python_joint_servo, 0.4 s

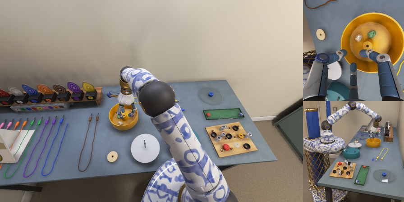R joints -58 49 -13 74 29 71 48, 341 453 114, -33 7 -94, 92 -21 -34, 37, tips 0 -27 147, 23 13 146, -23 13 147. Torso joints 585. Base. Head 19 52. Camera 11 176 753, 58 20 -79, 32 -95 0
arm.servo_j([-1.005, 0.853, -0.226, 1.294, 0.501, 1.237, 0.842])
arm.gripper.move(0.037)
arm.move_thumb(0.000, -0.027, 0.147)
arm.move_index(0.023, 0.013, 0.146)
arm.move_middle(-0.023, 0.013, 0.147)
torso.move(0.585)
base.move(0.000, 0.000, 0.000)
head.move(0.328, 0.909)

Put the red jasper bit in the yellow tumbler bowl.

arm.servo_j([-0.911, 0.714, -0.287, 1.521, 0.447, 1.158, 0.703])
